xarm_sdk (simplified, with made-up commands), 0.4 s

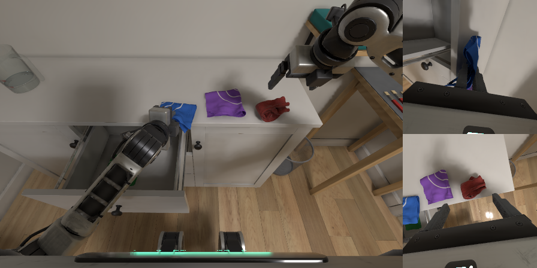R 476 -242 970, 43 -1 -90, -2 -100 0, 100. L 470 96 848, 86 -12 -50, 50 -7 87, 12. Base. Head 0 54. Camera 113 0 1251, 58 0 -81, 0 -100 0
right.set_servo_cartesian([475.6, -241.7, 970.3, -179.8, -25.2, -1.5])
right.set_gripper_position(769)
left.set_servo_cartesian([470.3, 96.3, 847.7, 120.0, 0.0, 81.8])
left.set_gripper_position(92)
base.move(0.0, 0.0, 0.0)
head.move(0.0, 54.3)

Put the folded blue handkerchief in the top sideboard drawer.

left.set_servo_cartesian([469.7, 99.0, 865.0, 126.3, -0.2, 81.8])
left.set_gripper_position(47)
base.move(-0.1, 0.0, 0.0)
